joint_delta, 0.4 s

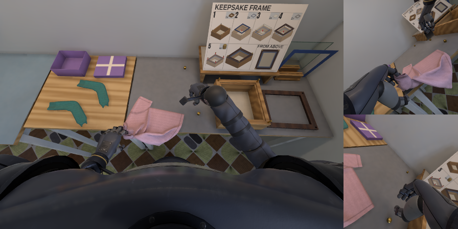R joints 8 22 -33 120 6 -80 29, 450 -108 911, 0 0 -100, 98 20 0, 22, tips 15 30 123, 21 65 124, 4 68 125, -12 67 122, -28 69 109. L joints -54 51 -20 139 -51 -37 78, 254 211 903, 33 -7 -94, -92 19 -34, 40, tips 16 -19 125, 21 -74 125, 4 -74 126, -13 -75 122, -28 -77 109. Torso joints 811. Base. Head 0 66. Camera 110 0 1499, 41 0 -91, 0 -100 0

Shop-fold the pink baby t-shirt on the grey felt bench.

R464413452458334479614501t500498501i500501501m500498501r500500500l500500500 L500500500500500501500501t500500500i500499500m501500499r500500500l500501500 B500500500 E501500
